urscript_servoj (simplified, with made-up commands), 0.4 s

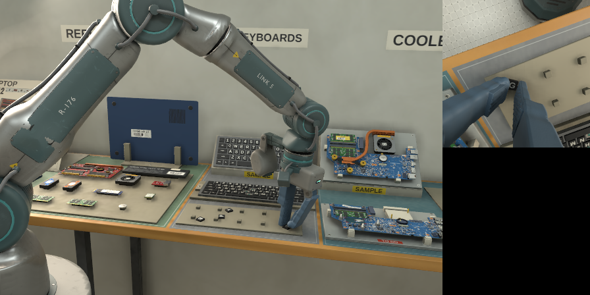R joints 32 35 92 8 56 -26, 539 -282 20, 2 11 -99, 17 98 12, 12. Torso joints 27. Base. Camera -217 -658 427, 77 58 -27, 60 -80 2
servoj([0.5524, 0.6123, 1.6040, 0.1313, 0.9704, -0.4604])
rq_move(220)
set_torso([0.027])
set_base([0.000, 0.000, 0.0000])

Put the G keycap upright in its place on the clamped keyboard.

servoj([0.5593, 0.6165, 1.5986, 0.1354, 0.9714, -0.4450])
set_base([0.000, 0.000, -0.0001])
